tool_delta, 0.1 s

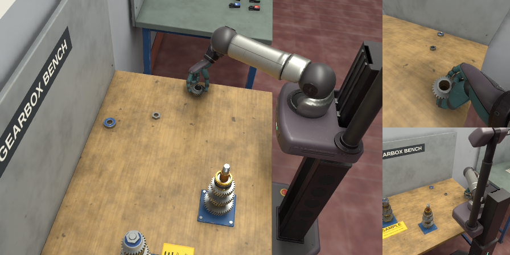R 105 1210 1258, 6 85 -53, -99 -1 -12, 40, tips 15 9 124, 15 83 125, 6 44 69, -10 40 61, -21 40 55. Base. Camera 1236, 5 76 65, 100 -6 0

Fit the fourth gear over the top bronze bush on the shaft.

R500500500500500500485t502527496i503472495m500500498r500500497l500500498
